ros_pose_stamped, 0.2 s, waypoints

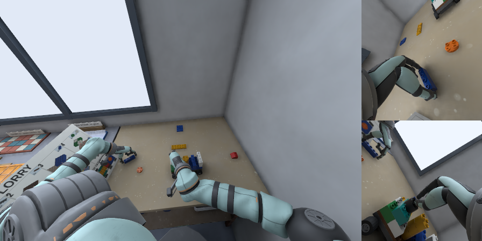R 330 321 112, 41 41 -81, 29 78 55, 0, tips 12 32 104, 14 47 106, 5 36 62. L 206 585 17, 0 0 -100, -97 24 0, 46, tips 13 1 104, 13 -79 105, 5 -36 62. Base. Head 40 35. Camera 103 60 622, 58 52 -63, 64 -77 -5
right_pose: {position: {x: 0.3304, y: 0.3210, z: 0.1121}, orientation: {x: 0.204, y: 0.929, z: 0.260, w: 0.166}}
right_gripper: {position: 0.0000}
right_thumb: {thumb_x: 0.0122, thumb_y: 0.0316, thumb_z: 0.1038}
right_index: {index_x: 0.0137, index_y: 0.0475, index_z: 0.1058}
right_middle: {middle_x: 0.0051, middle_y: 0.0362, middle_z: 0.0624}
left_pose: {position: {x: 0.2057, y: 0.5853, z: 0.0169}, orientation: {x: -0.616, y: 0.788, z: 0.000, w: 0.000}}
left_gripper: {position: 0.0458}
left_thumb: {thumb_x: 0.0131, thumb_y: 0.0009, thumb_z: 0.1045}
left_index: {index_x: 0.0127, index_y: -0.0786, index_z: 0.1052}
left_middle: {middle_x: 0.0051, middle_y: -0.0365, middle_z: 0.0621}
base: {forward: 0.0000, left: 0.0000, turn_left: 0.000}
head: {pan: 0.698, tilt: 0.612}

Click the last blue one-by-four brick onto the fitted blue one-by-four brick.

right_pose: {position: {x: 0.3309, y: 0.3209, z: 0.1087}, orientation: {x: 0.205, y: 0.929, z: 0.259, w: 0.165}}
right_gripper: {position: 0.0112}
right_thumb: {thumb_x: 0.0150, thumb_y: 0.0184, thumb_z: 0.1069}
right_index: {index_x: 0.0138, index_y: 0.0474, index_z: 0.1058}
right_middle: {middle_x: 0.0051, middle_y: 0.0362, middle_z: 0.0625}
left_pose: {position: {x: 0.2059, y: 0.5855, z: 0.0169}, orientation: {x: -0.616, y: 0.788, z: 0.000, w: 0.000}}
left_gripper: {position: 0.0394}
left_thumb: {thumb_x: 0.0131, thumb_y: -0.0041, thumb_z: 0.1045}
left_index: {index_x: 0.0127, index_y: -0.0736, index_z: 0.1053}
left_middle: {middle_x: 0.0054, middle_y: -0.0365, middle_z: 0.0619}
